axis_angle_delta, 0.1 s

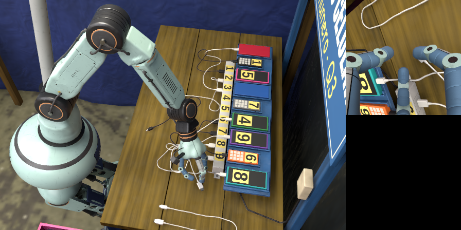R 404 -259 96, 15 -51 -85, -24 81 -53, 32, tips 0 -24 146, 20 12 146, -20 12 146. Base. Camera 238 -872 1232, 8 61 -78, 99 -15 -1

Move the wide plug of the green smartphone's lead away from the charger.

position: -0.5 0.2 -1.8; rotation: 0.81 0.38 0.45 0.1; gripper: 2.3; thumb: 0.0 0.2 -0.1; index: -0.2 -0.1 -0.1; middle: 0.2 -0.2 -0.1
base: 0.0 0.0 0.0
